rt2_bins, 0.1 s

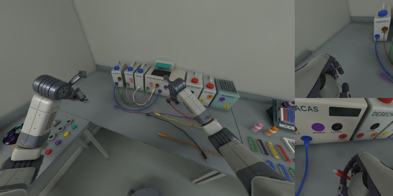R 625 -146 69, 5 42 -91, 53 -78 -33, 0, tips 18 37 105, 18 60 107, 6 45 63, -10 42 56, -22 41 52. L 531 341 195, 20 -22 -96, -74 -67 0, 12, tips 17 -28 106, 17 -67 108, 6 -43 74, -10 -40 66, -21 -39 60. Base. Head 0 43. Camera 133 0 581, 73 0 -68, 0 -100 0

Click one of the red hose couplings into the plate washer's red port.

0 130 124 129 133 131 115 255 128 128 128 128 128 128 128 128 128 128 128 128 128 128 128 128 128 128 128 128 128 221 128 128 128 128 128 128 128 128 128 128 128 128 128 128 128 128 128 128 128 128
